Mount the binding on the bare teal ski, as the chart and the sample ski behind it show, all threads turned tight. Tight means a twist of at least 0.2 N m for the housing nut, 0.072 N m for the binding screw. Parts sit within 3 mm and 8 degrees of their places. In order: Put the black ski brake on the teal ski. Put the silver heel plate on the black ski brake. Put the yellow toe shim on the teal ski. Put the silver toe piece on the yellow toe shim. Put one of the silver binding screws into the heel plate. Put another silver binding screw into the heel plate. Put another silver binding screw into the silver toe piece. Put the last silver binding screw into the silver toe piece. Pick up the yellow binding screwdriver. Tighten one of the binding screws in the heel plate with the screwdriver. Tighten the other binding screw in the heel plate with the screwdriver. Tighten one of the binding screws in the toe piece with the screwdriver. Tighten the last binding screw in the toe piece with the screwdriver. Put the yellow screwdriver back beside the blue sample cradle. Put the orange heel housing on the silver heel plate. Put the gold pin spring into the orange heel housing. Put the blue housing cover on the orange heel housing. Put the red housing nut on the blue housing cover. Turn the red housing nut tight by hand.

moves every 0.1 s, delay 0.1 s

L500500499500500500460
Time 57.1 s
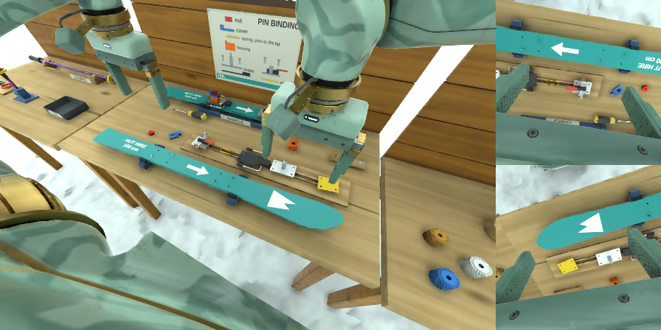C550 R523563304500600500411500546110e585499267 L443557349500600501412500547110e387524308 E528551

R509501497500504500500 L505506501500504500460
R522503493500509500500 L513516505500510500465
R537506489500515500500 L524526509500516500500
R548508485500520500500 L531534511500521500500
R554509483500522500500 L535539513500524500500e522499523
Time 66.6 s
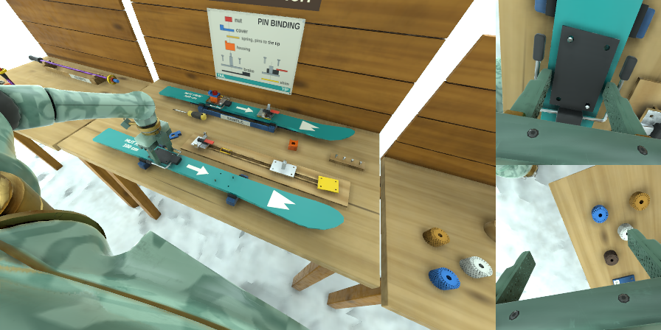C550 R632581272500600500548500587110e632521200 L423631372500600500540500591062e392543315 E528551

hold
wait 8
L500488499
L504476499
L523477498
L544486497500499500500
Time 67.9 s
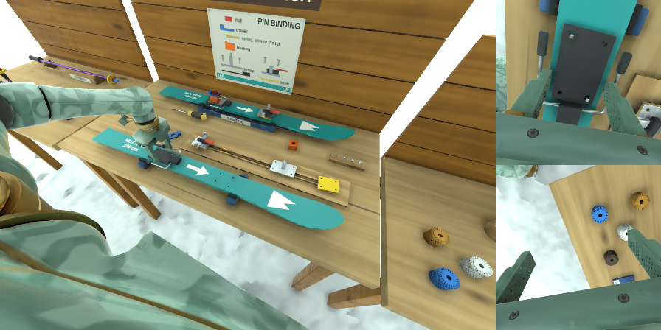C550 R632581272500600500548500587110e632521200 L427624372500600500540500591062e392541315 E528551

L557493497
L561497496500499500478
L563498495
L563498495e536499525
L563498495
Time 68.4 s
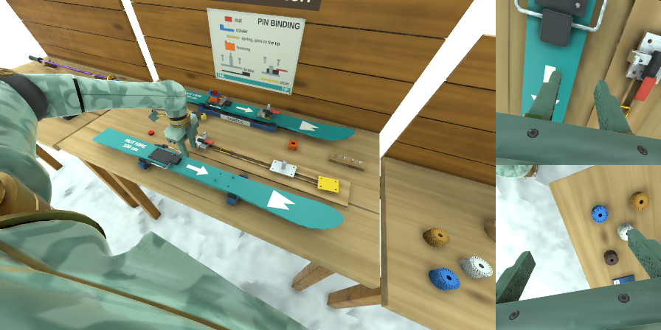C550 R632581272500600500548500587110e632520200 L457622370500600500539500592040e407542327 E528551

L563498495
L562499495500499500500
L562499495
L562499495
L563498495e554500510
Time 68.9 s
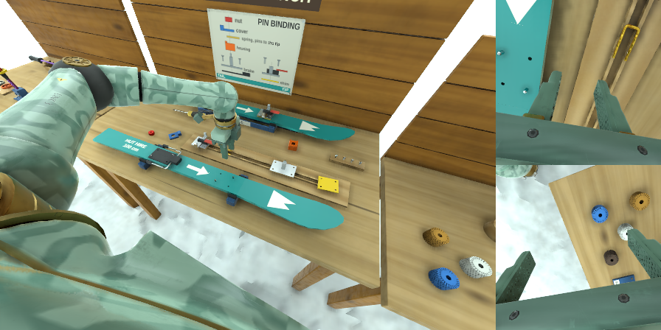C550 R632581272500600500548500587110e632521200 L492621367499600500538500592040e433543337 E528551

L563498495500499499500e556500506
L562498495
L560498495
L553499496
L540502497
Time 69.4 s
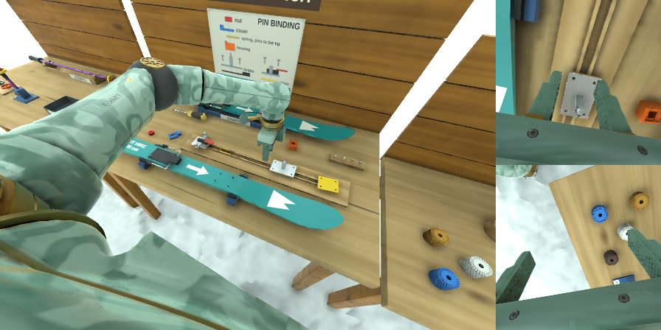C550 R632581272500600500548500587110e631521200 L526620364499600499537501593040e464545337 E528551

L525503498501499500500
L510502499
hold
L499500501
hold
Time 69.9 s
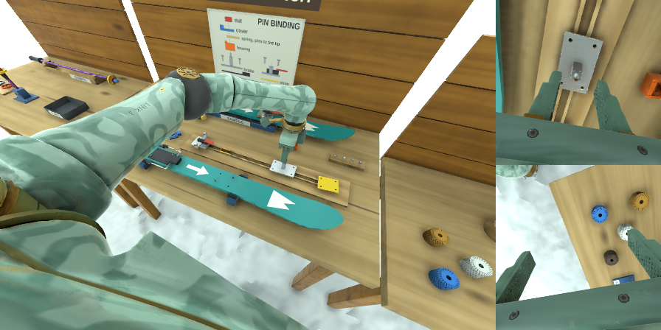C550 R632581272500600500548500587110e632521200 L536621363499600500536500593040e472547335 E528551

hold
hold
hold
L499499500
hold
L499499500
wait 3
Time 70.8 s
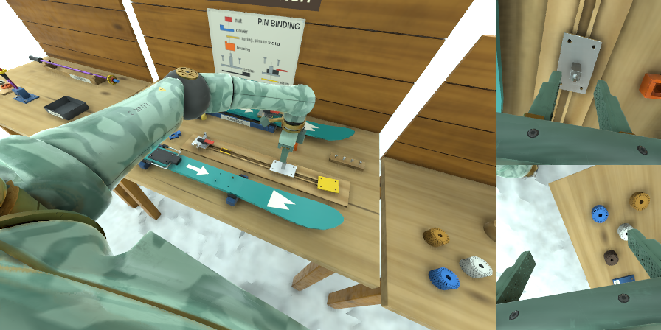C550 R632581272500600500548500587110e632521200 L535621364500600500536500593040e471547335 E528551

L502507498500501500500
L503513496
L502515497
L500514498
L500513499
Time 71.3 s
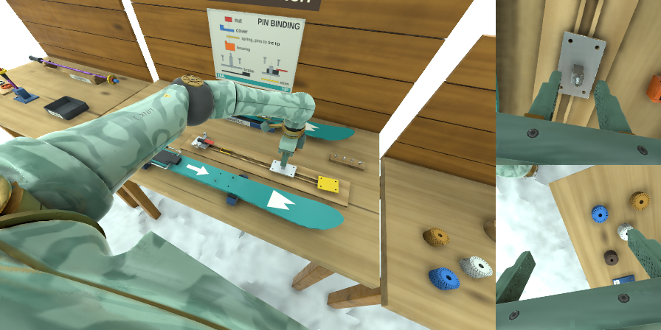C550 R632581272500600500548500587110e632521200 L536628363499600500537500593040e473551334 E528551

L500513499
L499513499
L499511500
L500507500
hold
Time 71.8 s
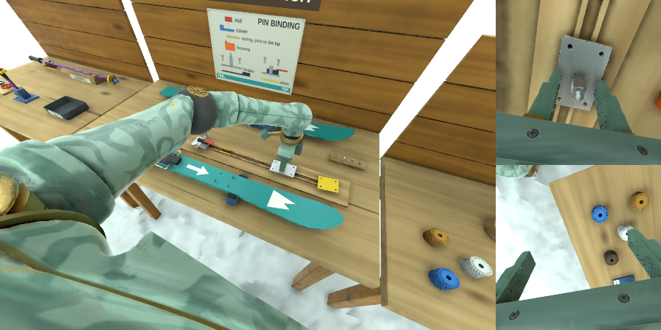C550 R632581272500600500548500587110e632521200 L536634363500600500537500593040e475555332 E528551

hold
L500499500500500499467
L499499500
hold
hold
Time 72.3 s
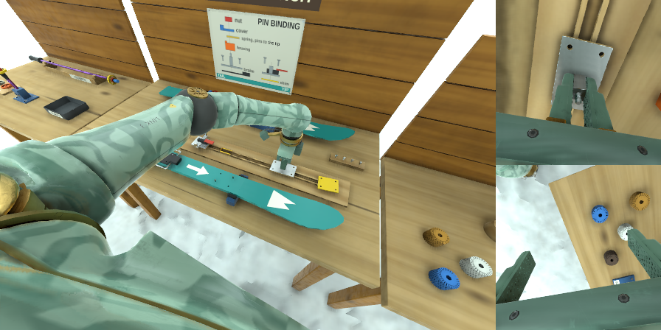C550 R632581272500600500548500587110e632521200 L536634363500600500537500593013e474555333 E528551

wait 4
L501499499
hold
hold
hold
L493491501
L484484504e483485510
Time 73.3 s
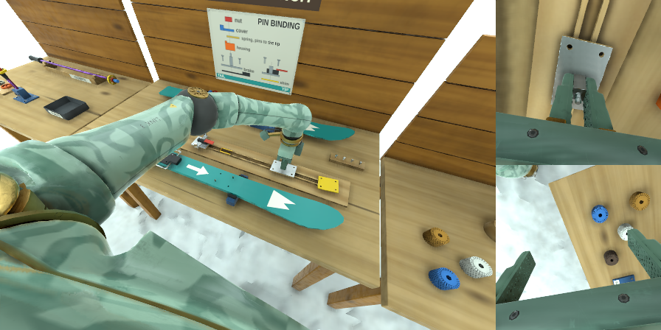C550 R632581272500600500548500587110e631521200 L536634362500600500537500593013e473554333 E528551

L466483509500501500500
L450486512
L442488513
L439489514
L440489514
